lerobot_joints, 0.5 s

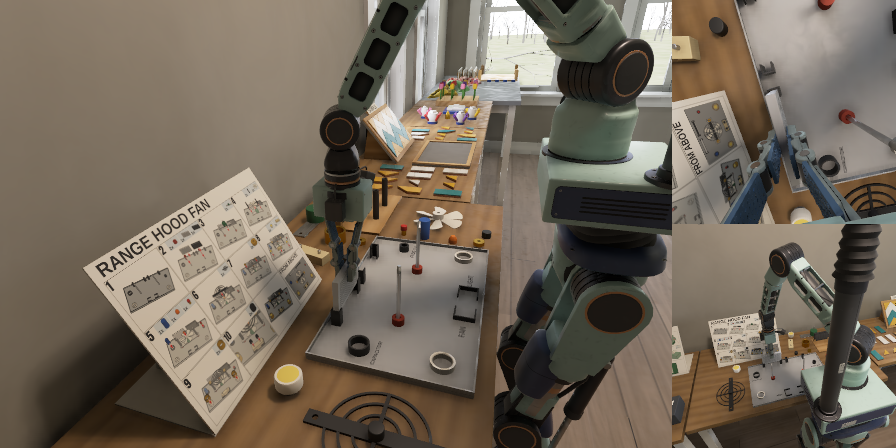R joints -39 44 -11 109 15 28 -73, 435 237 99, 1 0 -100, -100 -2 -1, 11. Torso joints 441. Base. Camera 176 883 535, 35 -83 -44, -93 -37 -5
{"j1.pos": -39.4, "j2.pos": 44.1, "j3.pos": -10.9, "j4.pos": 108.7, "j5.pos": 15.1, "j6.pos": 28.0, "j7.pos": -72.8, "grip.pos": 8, "t1.pos": 440.5, "forward.pos": 0.0, "left.pos": 0.0, "turn_left.pos": 0.0}

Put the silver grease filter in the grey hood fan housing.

{"j1.pos": -37.9, "j2.pos": 46.0, "j3.pos": -9.7, "j4.pos": 107.6, "j5.pos": 15.5, "j6.pos": 27.5, "j7.pos": -73.7, "grip.pos": 0, "t1.pos": 440.5, "forward.pos": -0.1, "left.pos": 0.1, "turn_left.pos": 0.0}
